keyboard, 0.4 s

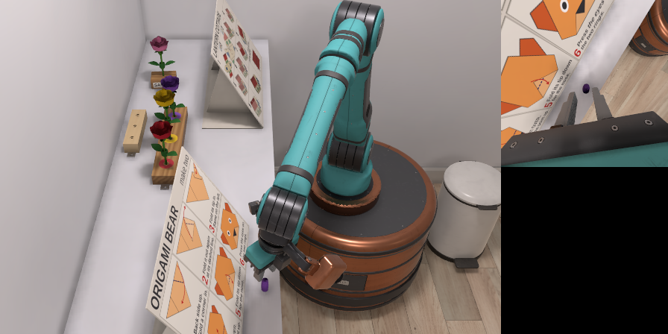R 34 975 730, -12 98 13, 75 0 66, 29. Base. Camera 1048, 0 67 74, 100 0 0

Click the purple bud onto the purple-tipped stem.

> f31 w2 l1 x1
